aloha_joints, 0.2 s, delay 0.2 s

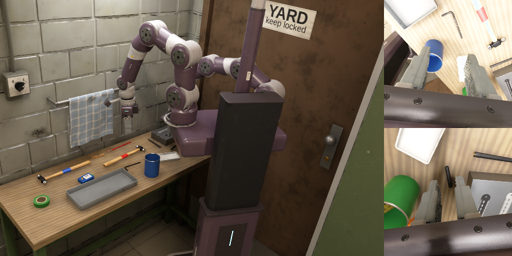R joints -39 63 26 59 0 32 80, 431 110 93, 0 0 -100, 66 75 1, 24. L joints 40 0 61 96 8 26 -149, 284 360 231, -1 -8 -100, 98 -20 1, 52. Torso joints 864. Base. Camera -1143 556 1011, 84 -29 -47, -27 -96 11
[0.700, 0.005, 1.072, 1.671, 0.139, 0.455, -2.603, 0.55, -0.677, 1.095, 0.453, 1.036, 0.002, 0.550, 1.402, 0.25, 0.864, 0.000, 0.000, 0.000]

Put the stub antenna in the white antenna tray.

[0.808, 0.021, 1.080, 1.661, 0.010, 0.391, -2.594, 0.55, -0.676, 1.090, 0.459, 1.042, -0.001, 0.538, 1.403, 0.25, 0.864, 0.000, 0.000, 0.000]
